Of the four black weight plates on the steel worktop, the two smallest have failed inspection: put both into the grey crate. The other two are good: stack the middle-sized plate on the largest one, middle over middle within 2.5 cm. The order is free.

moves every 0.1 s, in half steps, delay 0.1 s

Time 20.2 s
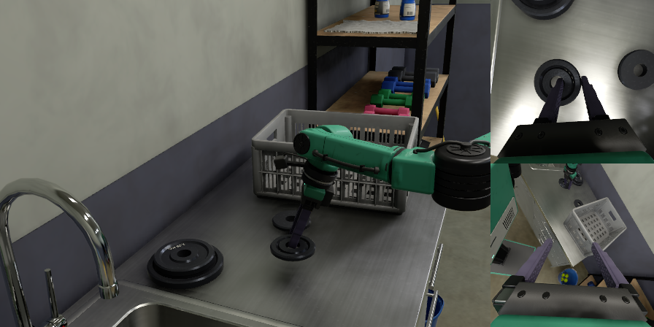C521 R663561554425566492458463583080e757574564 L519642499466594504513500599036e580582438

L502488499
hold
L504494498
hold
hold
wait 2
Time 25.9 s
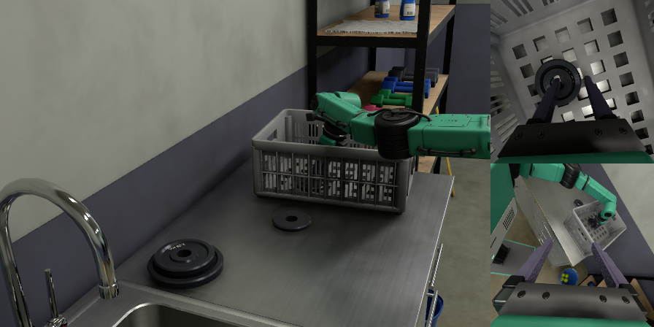C521 R663561554425566492458463583080e757574564 L545648594472594520559501581049e576589511

L501430493
L497410486
L493398479500498500500
L489396472500496500500
L487398464500496500500
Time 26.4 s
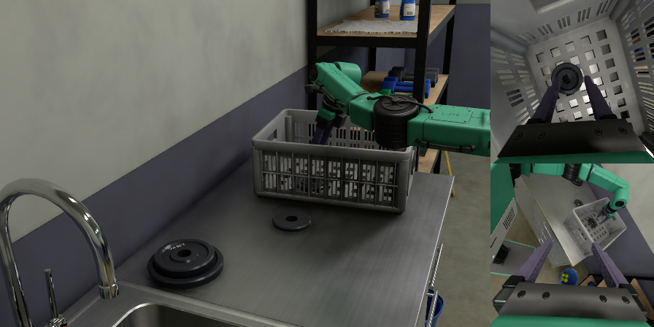C521 R663561554425565492458463583080e757574564 L543627591472594520558500581049e574581509

L481404453500496500500
L478412444500496500500
L472426429
L467440418500496500500
L462462409
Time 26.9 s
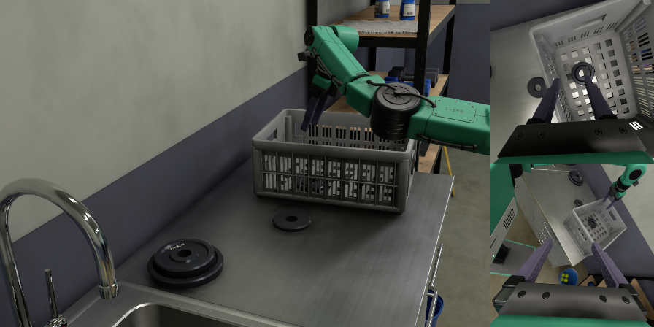C521 R663561554425565492458463583080e757574564 L537603576471594520556500583049e570573499

L459484404498496501500
L458506402
L460526406500498500500
L465548414500496500500
L470566425
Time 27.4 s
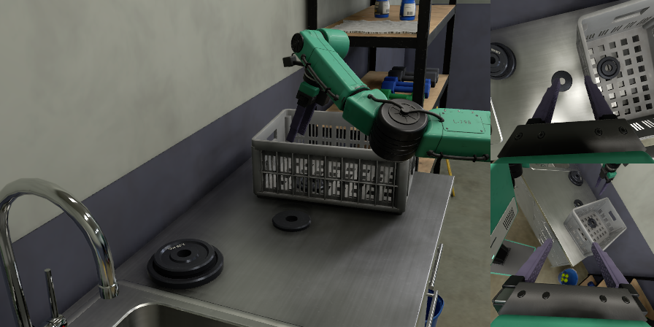C521 R663561554425566492458463583080e757574564 L525604550470593519553500585049e566576479

L476582440
L481590453500498500500
L487596464500496500500
L491598471
L495588478500498500500
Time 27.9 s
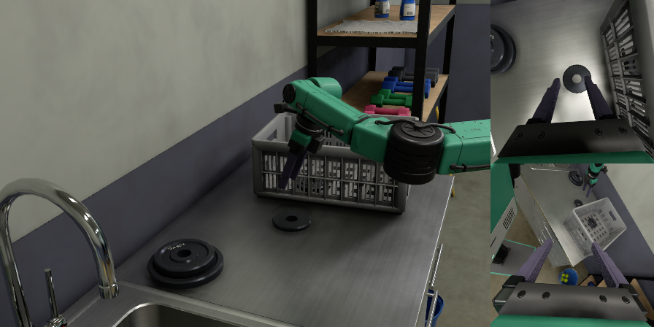C521 R663561554425566492458463583080e757574564 L519628537469593518551500586049e568580462

L495574482
L498550488
L500530491
hold
hold
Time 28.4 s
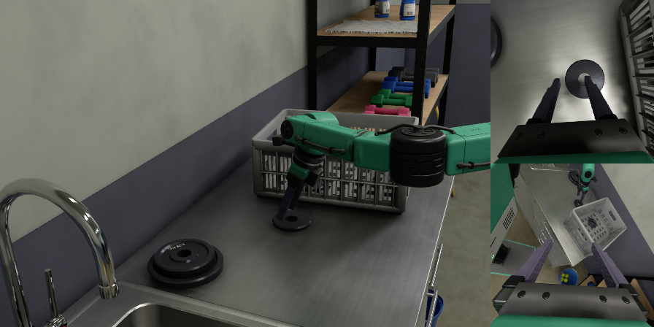C521 R663561554425566492458463583080e757574564 L518644533469593518551500586049e569581458

L502498499
hold
hold
L502506499
L502518499
L502526499
